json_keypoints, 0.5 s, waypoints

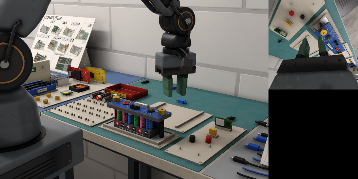R 462 -175 942, -1 0 -100, -82 58 1, 28. Base. Camera -319 -603 1213, 78 56 -29, 58 -81 -1
{"arm": {"points": [462.7, -175.1, 1062.1, 481.8, -188.7, 942.0, 442.4, -160.7, 942.3]}, "base": [0.0, 0.0, 0.000]}

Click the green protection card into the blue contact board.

{"arm": {"points": [572.3, -255.2, 1028.6, 589.3, -257.7, 908.5, 553.8, -250.4, 908.8]}, "base": [0.1, 0.0, 0.000]}
